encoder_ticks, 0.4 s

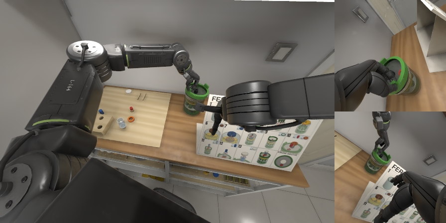R joints 135 22 -116 133 -100 68 -70, 402 -29 1106, 0 0 -100, 100 0 0, 81, tips 13 -10 103, 18 89 104, 3 90 105, -11 90 102, -24 88 86. L joints 102 36 -104 86 94 -52 6, 606 115 1053, -3 9 -100, -73 68 8, 3, tips 14 -30 104, 21 -45 105, 6 -45 105, -8 -36 47, -19 -35 43. Torso joints 756. Base. Head 24 49. Camera 125 32 1422, 59 27 -76, 41 -91 0
3586,2304,725,3557,906,2821,1256,81,13,-10,103,18,89,104,3,90,105,-11,90,102,-24,88,86,3213,2463,860,3028,3123,1459,2116,3,14,-30,104,21,-45,105,6,-45,105,-8,-36,47,-19,-35,43,756,0,0,2048,2321,2609

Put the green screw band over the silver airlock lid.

3586,2303,725,3557,905,2821,1258,81,13,-10,103,18,89,104,3,90,105,-11,90,102,-24,88,86,3210,2497,845,3075,3089,1512,2144,1,19,-64,85,16,-29,96,3,-26,92,-8,-35,47,-18,-35,43,756,0,0,2048,2322,2609
